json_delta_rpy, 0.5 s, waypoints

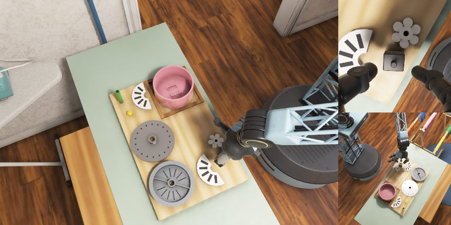R 681 -42 105, 5 -17 -98, -96 -27 0, 51, tips 0 -38 176, 30 122 159, 0 36 178, -30 122 159. Camera 990 136 1076, -20 -38 -90, -85 52 -3

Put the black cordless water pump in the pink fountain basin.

{"arm": {"position": {"x": 0.9, "y": -4.1, "z": -40.4}, "rotation": {"roll": 0.0, "pitch": 0.0, "yaw": -0.5}, "thumb": {"thumb_x": 0.0, "thumb_y": -0.3, "thumb_z": 0.0}, "index": {"index_x": 0.0, "index_y": 3.3, "index_z": -3.2}, "middle": {"middle_x": 0.0, "middle_y": 0.1, "middle_z": 0.0}, "ring": {"ring_x": 0.0, "ring_y": 3.3, "ring_z": -3.2}}}
